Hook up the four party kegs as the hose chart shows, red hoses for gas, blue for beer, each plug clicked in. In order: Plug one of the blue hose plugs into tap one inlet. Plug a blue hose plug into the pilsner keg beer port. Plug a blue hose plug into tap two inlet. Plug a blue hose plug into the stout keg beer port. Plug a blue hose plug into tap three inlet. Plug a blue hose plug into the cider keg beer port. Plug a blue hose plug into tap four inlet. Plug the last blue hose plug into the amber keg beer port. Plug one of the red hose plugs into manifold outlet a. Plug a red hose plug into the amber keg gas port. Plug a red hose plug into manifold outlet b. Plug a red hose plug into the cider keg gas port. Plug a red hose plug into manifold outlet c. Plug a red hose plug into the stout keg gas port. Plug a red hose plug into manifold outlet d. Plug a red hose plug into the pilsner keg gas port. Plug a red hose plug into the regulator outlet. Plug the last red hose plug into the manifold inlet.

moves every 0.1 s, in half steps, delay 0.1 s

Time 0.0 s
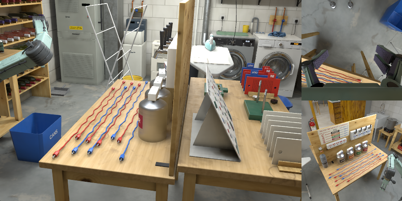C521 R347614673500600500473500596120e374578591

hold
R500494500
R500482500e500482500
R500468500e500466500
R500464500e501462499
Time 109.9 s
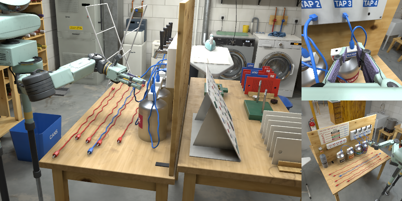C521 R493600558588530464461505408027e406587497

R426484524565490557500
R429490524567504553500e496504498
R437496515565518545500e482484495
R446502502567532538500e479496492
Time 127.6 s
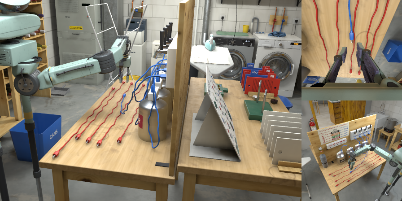C521 R465638689502599515401501510027e451587591

R500512497499498501500
R500526492496498501500
R500550486490496501500
R499566482487494501500
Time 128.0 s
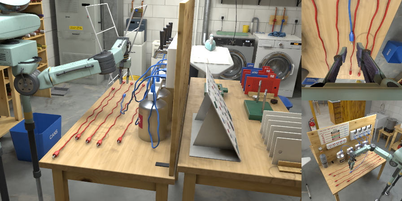C521 R466639689501599514400500509027e451588591

R498572483489494503500e504526502
R499568487493496501500e504524499
R500552492e504520499
R500536497e503514500
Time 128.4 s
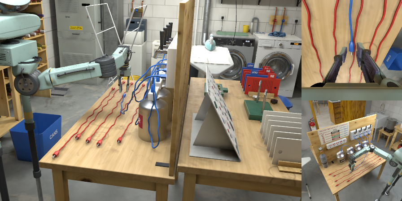C521 R465654685500600506400500506027e452594592

R501522499e501508501
R501512501500500500495e501510501
R510504499e501508499
R521500496503500500500e502500496
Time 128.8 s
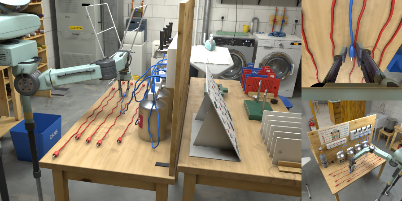C521 R466659685500600506400500506027e453596592

R530500494e502502493
R530502494504500499500e503508492
R516510496507500499500e505510485
R506514497511500500500
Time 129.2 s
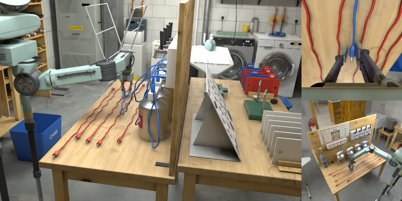C521 R470660684500600507400500505022e453597591

hold
R499504499
hold
R499502501500500500478
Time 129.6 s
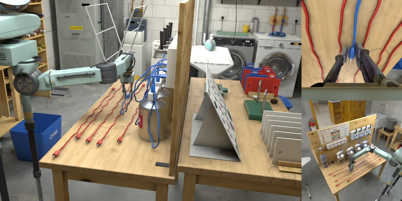C521 R471661683500599512400499505022e454599587

hold
hold
hold
hold
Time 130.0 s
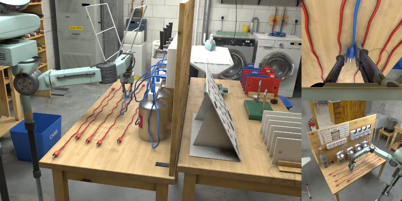C521 R471661684500599512400499505018e454599587

hold
hold
hold
R503492500500500497500
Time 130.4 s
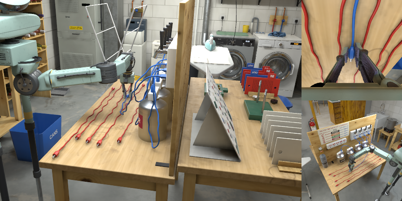C521 R471661684500599512400499505017e454599587

R503480497499498496500
R504460496499492490500
R506444492496486484500
R507426485492478477500e490442493
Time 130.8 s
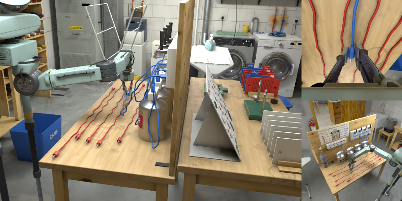C521 R472657683503599512400503503017e454596587

R506414478489470471500e486428488
R499410470488466470500e484428480
R494412464485462470500e484436474
R488410459482460470500e488456473
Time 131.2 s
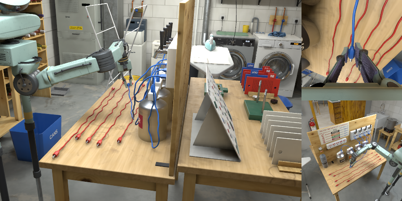C521 R472639678522597508405523480017e451584584

R484408457480460470500e488460473
R481410457478462471500e488466476
R484410457475464471500e488466478
R490414454474466472500
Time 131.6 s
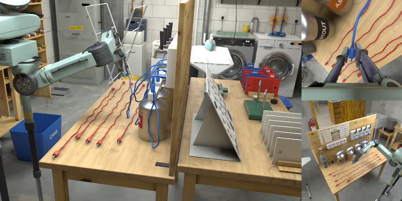C521 R469622670539592504419536454017e449574578

R497420456472468471500
R512430455471470470500e485472478
R528440454470474465500e489482477
R546452453468478464500
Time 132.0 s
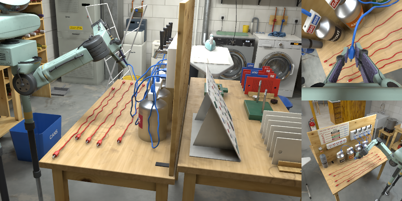C521 R470604660559580499444540427017e445567573

R558458453468480461500e488482470
R562462452467484462500e495496469
R562464452466486461500e499506470
R562464452466488461500e498504469
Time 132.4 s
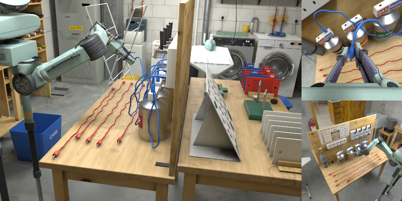C521 R480596651577564493463535414017e443564566

R561464453464488462500e499506467
R562466452463492464500e502514468
R566468454463494464500e505520468
R575480459467496468500e509530469
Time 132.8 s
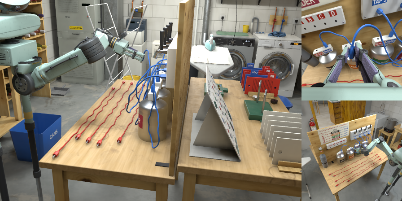C521 R494588640593535486479517404017e443566560

R580492465471496472500e509530472
R584512472475496480500e510536479
R581524478481498485500e516548485
R565534485489500491500e517546492
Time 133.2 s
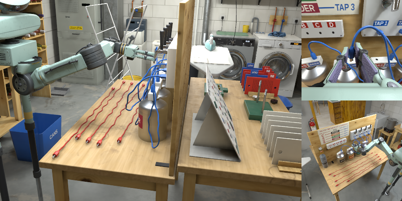C521 R511588634597515483483501402017e445572554

R547534491494500494500
R526526498
R511518500
hold
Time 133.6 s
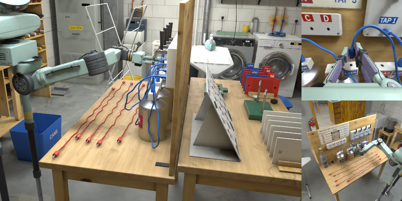C521 R519594632598511482482498402017e448579554

R500504500
hold
hold
R500506500496500501500
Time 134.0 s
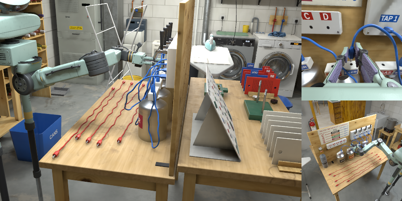C521 R519594632598511482483498402017e448580554

R500512500492500500500
R499514501492500500500
R499514501
R500514500
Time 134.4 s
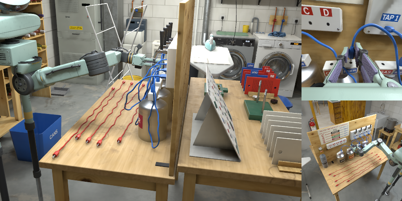C521 R519597632598511482483493402017e448580554

R500512500
R500510500
R500508500
hold
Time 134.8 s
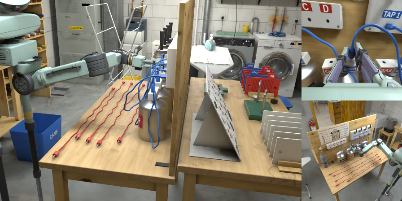C521 R519599632598510482482493402017e449581554

hold
hold
hold
hold
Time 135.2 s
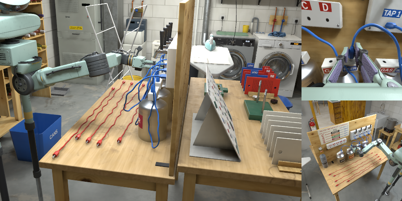C521 R519599632598510482482493402017e449581554

R500506500
R500510500
R500514500500500503500
R500518500
R500520500498500504500
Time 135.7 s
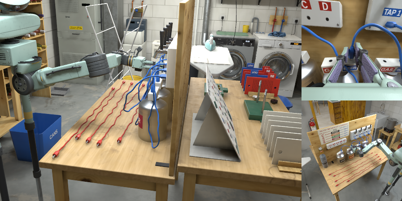C521 R519600632598510482482493402017e449582554

R499518499498500504500
R500522500498500507500
R501524499
R501524499
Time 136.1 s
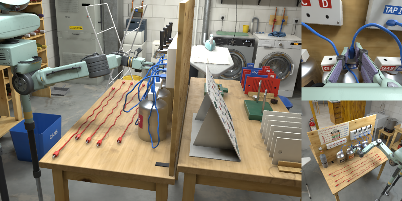C521 R519601632598511482483493402017e449582554

hold
hold
hold
R501506499501500501500
R500500500501500499510
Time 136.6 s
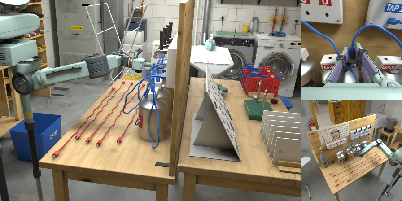C521 R519602632598511482483493402017e449583554

R500498500
hold
hold
hold
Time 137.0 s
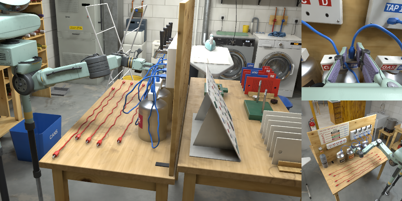C521 R519602632598511482483493402026e449583554

hold
R487498501
R472494505503500500500
R450490509508502506500
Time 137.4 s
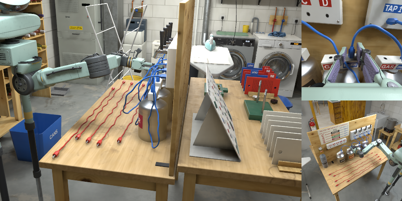C521 R518602632598511482483493402027e449583554

R435488513517504517500
R416492522523504542500
R403496529527504566500e501490521
R396500530533512581500e492458530
